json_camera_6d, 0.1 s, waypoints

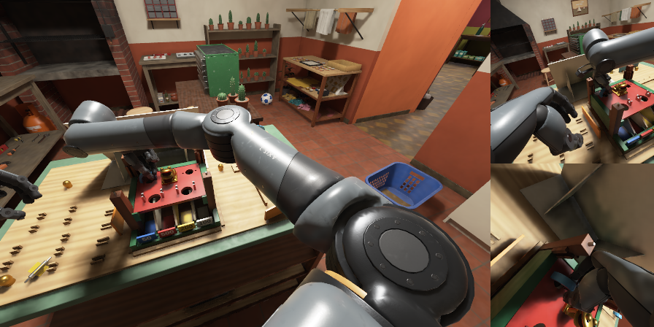R -308 34 612, 47 83 31, -15 -27 95, 0, tips 17 34 124, 24 52 123, 6 43 118, -14 43 56. L -455 83 380, 40 62 68, 31 61 -74, 30, tips 16 -24 124, 26 -70 125, 6 -70 125, -13 -40 66. Base. Head -39 40. Camera 554, 0 -77 -64
{"right": {"position": [-0.308, 0.034, 0.612], "rotation": [-0.872, 0.489, 0.004, -0.147, -0.270, 0.952], "gripper": 0.000, "thumb": [0.017, 0.034, 0.124], "index": [0.024, 0.052, 0.123], "middle": [0.006, 0.043, 0.118], "ring": [-0.014, 0.043, 0.056]}, "left": {"position": [-0.455, 0.083, 0.380], "rotation": [0.863, -0.502, -0.054, 0.306, 0.605, -0.735], "gripper": 0.030, "thumb": [0.016, -0.024, 0.124], "index": [0.026, -0.070, 0.125], "middle": [0.006, -0.070, 0.125], "ring": [-0.013, -0.040, 0.066]}, "base": [0.000, 0.000, 0.000], "head": [-0.689, 0.691]}

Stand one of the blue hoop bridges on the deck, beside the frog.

{"right": {"position": [-0.308, 0.035, 0.613], "rotation": [-0.873, 0.487, 0.006, -0.145, -0.272, 0.951], "gripper": 0.032, "thumb": [0.017, 0.027, 0.124], "index": [0.027, 0.075, 0.124], "middle": [0.006, 0.078, 0.125], "ring": [-0.014, 0.040, 0.064]}, "left": {"position": [-0.455, 0.083, 0.380], "rotation": [0.863, -0.502, -0.054, 0.309, 0.609, -0.730], "gripper": 0.030, "thumb": [0.016, -0.023, 0.124], "index": [0.026, -0.070, 0.125], "middle": [0.006, -0.070, 0.125], "ring": [-0.013, -0.041, 0.066]}, "base": [0.000, 0.000, 0.001], "head": [-0.681, 0.691]}
